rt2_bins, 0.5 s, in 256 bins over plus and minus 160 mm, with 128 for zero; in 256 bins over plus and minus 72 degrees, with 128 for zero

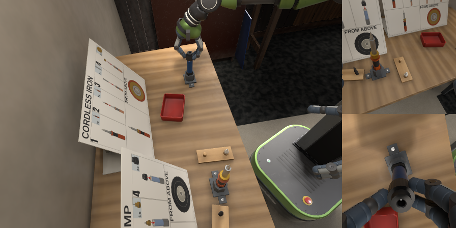R 424 -575 144, 0 1 -100, -79 61 1, 21, tips 0 -19 145, 12 19 147, -12 19 147. L 458 -58 289, 55 -61 -57, -75 -66 0, 126, tips 0 75 145, 12 -74 147, -12 -74 147. Camera 786 -54 682, -23 -50 -84, -84 53 -9

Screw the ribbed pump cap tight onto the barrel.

0 128 128 128 128 128 128 198 128 113 133 128 141 132 128 141 132 128 128 128 128 128 128 0 128 128 128 128 128 128 128 128 128
